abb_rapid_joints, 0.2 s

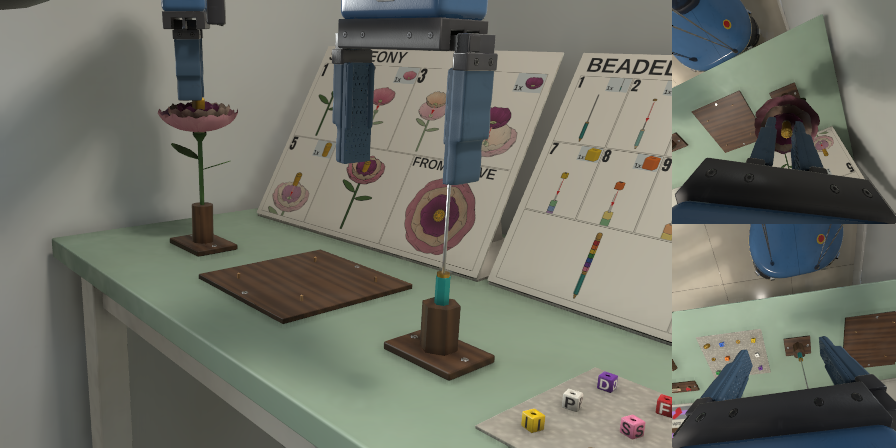R joints -15 -3 116 0 -113 15, 396 -132 191, 0 0 -100, 0 100 0, 94. L joints 14 11 103 0 -112 -50, 488 315 208, 3 1 -100, 59 81 3, 24. Torso joints 803. Base. Camera 24 -468 265, 65 72 -25, 74 -67 3
T_ROB_R: MoveAbsJ [-14.8,-2.8,116.2,0.0,-113.4,14.8], vmax, fine, tool0;
T_ROB_R: g_MoveTo 94.0;
T_ROB_L: MoveAbsJ [13.7,11.0,102.8,0.0,-111.7,-49.6], vmax, fine, tool0;
T_ROB_L: g_MoveTo 24.3;
Set_torso [803.0];
Set_base [0.0,0.0,0.0];

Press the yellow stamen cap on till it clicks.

T_ROB_R: MoveAbsJ [-14.8,-2.9,116.2,0.0,-113.3,14.8], vmax, fine, tool0;
T_ROB_L: MoveAbsJ [13.7,4.6,112.3,0.2,-112.7,-49.6], vmax, fine, tool0;
T_ROB_L: g_MoveTo 59.5;
